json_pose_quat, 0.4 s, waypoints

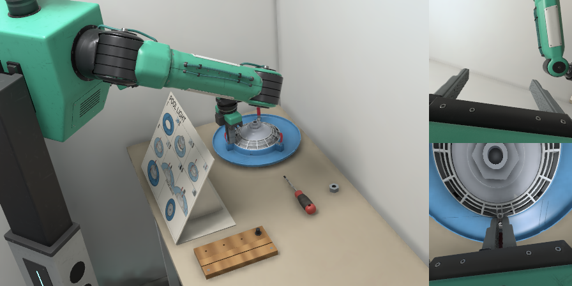R 557 -249 48, 0 -1 -100, -56 -83 1, 8. L 412 -59 407, 57 -78 27, 14 -23 -96, 110. Base. Camera -864 -1083 1202, 69 44 -58, 47 -88 -10
{"right": {"position": [0.557, -0.249, 0.048], "rotation": [0.003, 0.956, -0.293, -0.001], "gripper": 0.008}, "left": {"position": [0.412, -0.059, 0.407], "rotation": [0.240, -0.195, 0.574, -0.758], "gripper": 0.110}, "base": [0.000, 0.000, 0.000]}

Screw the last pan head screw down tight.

{"right": {"position": [0.555, -0.251, 0.048], "rotation": [0.004, 0.827, -0.562, 0.001], "gripper": 0.007}}
